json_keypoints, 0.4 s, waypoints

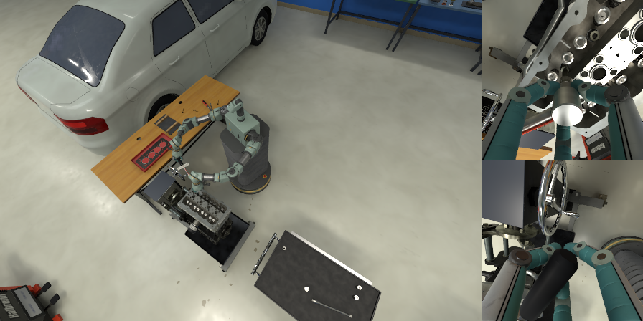R 634 -218 934, 25 -1 -97, -97 5 -25, 5, tips 0 -11 147, 9 5 147, -9 5 147. L 653 192 962, 17 5 -98, 8 100 6, 15, tips 0 21 146, 12 -5 145, -12 -5 145. Base. Camera 649 961 2515, -25 -43 -87, -78 62 -9
{"right": {"points": [604.5, -216.4, 1050.4, 646.5, -218.7, 937.4, 622.5, -217.4, 931.1], "thumb": [0.0, -10.6, 146.8], "index": [8.9, 5.4, 146.8], "middle": [-8.9, 5.2, 146.9]}, "left": {"points": [633.1, 186.0, 1080.2, 654.7, 209.4, 963.2, 652.0, 174.4, 960.9], "thumb": [0.0, 20.9, 145.6], "index": [11.7, -4.8, 145.1], "middle": [-11.9, -5.5, 145.0]}, "base": [0.0, 0.0, 0.000]}

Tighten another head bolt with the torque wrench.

{"right": {"points": [584.7, -214.2, 1042.0, 625.1, -217.1, 928.5, 603.8, -214.7, 923.0], "thumb": [0.0, -8.5, 146.0], "index": [9.0, 5.3, 146.2], "middle": [-8.7, 2.2, 145.9]}, "left": {"points": [629.7, 186.0, 1079.2, 654.5, 215.0, 963.2, 648.7, 169.6, 959.7], "thumb": [1.0, -14.2, 122.7], "index": [-17.3, 21.3, 115.1], "middle": [16.1, 15.4, 120.0]}}
